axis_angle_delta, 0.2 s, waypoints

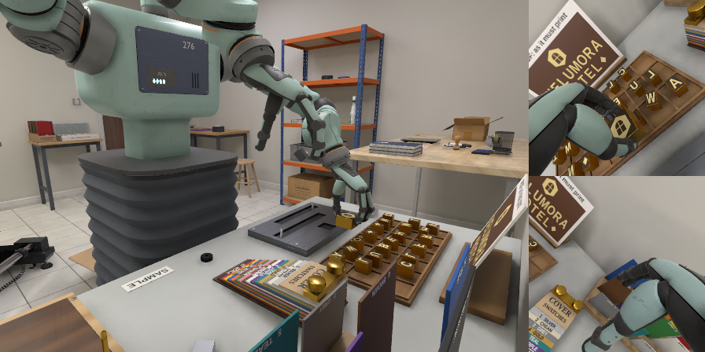R 467 -86 250, 0 0 -100, 100 0 0, 81, tips 13 -10 103, 18 89 104, 3 90 105. L 453 156 75, -6 -6 -100, -100 0 6, 30, tips 13 -18 104, 17 -61 105, 3 -61 105. Base. Camera 713 -421 303, -64 74 -22, 76 65 0

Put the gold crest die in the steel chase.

right position: 0.0 0.0 0.0; rotation: -0.99 0.05 -0.14 0.1
left position: -3.6 2.5 -0.2; rotation: -0.61 0.74 -0.29 1.7; gripper: 1.6; thumb: 0.2 -2.3 -0.6; index: 0.0 1.6 -0.4; middle: 0.0 0.8 -0.2
